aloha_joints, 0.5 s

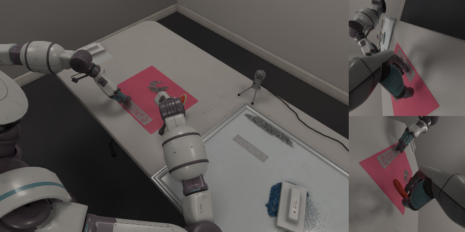R joints 91 40 -57 115 58 -53 -37, 762 1 77, 63 7 -77, -2 100 8, 11, tips 21 38 153, 29 72 155, 6 68 154. L joints 92 78 -67 125 88 -41 -67, 648 273 28, 58 2 -82, 9 99 8, 56, tips 21 -20 153, 30 -96 154, 6 -96 154. Torso joints 272. Camera 250 -605 967, 41 48 -77, 75 -67 -2
[1.608, 1.360, -1.169, 2.177, 1.538, -0.707, -1.173, 0.47, 0.021, -0.020, 0.153, 0.030, -0.096, 0.154, 0.006, -0.096, 0.154, 1.592, 0.704, -1.004, 2.009, 1.013, -0.927, -0.651, 0.10, 0.021, 0.038, 0.153, 0.029, 0.072, 0.155, 0.006, 0.068, 0.154, 0.272]

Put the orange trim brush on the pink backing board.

[1.605, 1.352, -1.176, 2.175, 1.518, -0.714, -1.165, 0.50, 0.021, -0.020, 0.153, 0.032, -0.104, 0.156, 0.006, -0.096, 0.154, 1.586, 0.602, -1.067, 1.875, 1.126, -0.850, -0.866, 0.00, 0.022, 0.054, 0.149, 0.029, 0.061, 0.151, 0.006, 0.064, 0.153, 0.273]
